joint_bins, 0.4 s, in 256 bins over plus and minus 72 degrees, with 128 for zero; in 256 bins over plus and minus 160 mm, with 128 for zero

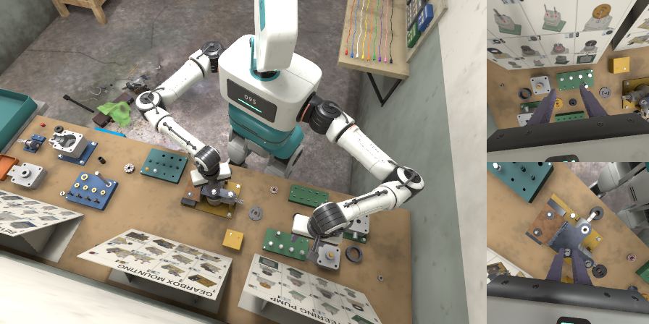R joints 87 9 -85 93 87 -94 -148, 410 28 116, 0 0 -100, -78 62 0, 20. L joints 97 75 -78 106 97 -107 53, 400 400 212, 0 0 -100, 35 -94 0, 60. Torso joints 392. Base. Camera 674 333 1090, -39 -26 -88, -59 81 2

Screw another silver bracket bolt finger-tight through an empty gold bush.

128 128 128 128 128 128 128 0 128 128 128 128 128 128 128 119 128 128 128 128
